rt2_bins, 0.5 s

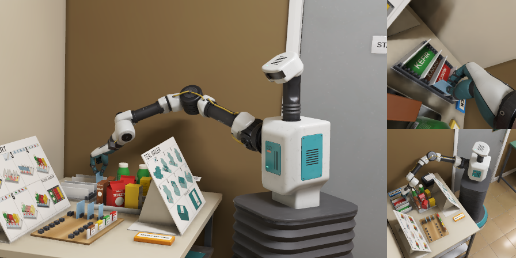R 479 -661 952, -9 -19 -98, 75 -66 6, 0, tips 15 41 124, 23 54 125, 7 55 125, -10 43 56, -22 42 51. Base. Camera 1219 1416 1470, -49 -86 -14, -87 49 5

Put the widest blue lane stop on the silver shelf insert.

0 125 124 120 141 116 128 255 128 128 128 128 128 128 128 128 128 128 128 128 128 128 128 128 128 128
